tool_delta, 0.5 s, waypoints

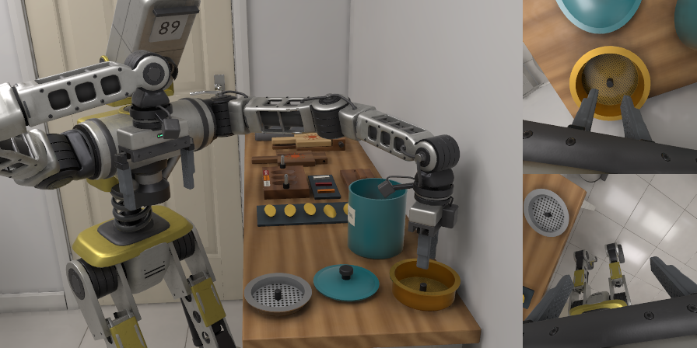R -187 351 838, 0 100 0, -72 0 -70, 110. L 299 520 879, 0 100 0, 55 0 83, 33. Base. Camera 603, -1 36 93, 100 3 0

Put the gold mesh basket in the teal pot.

R500500500 L502500564 B500500500
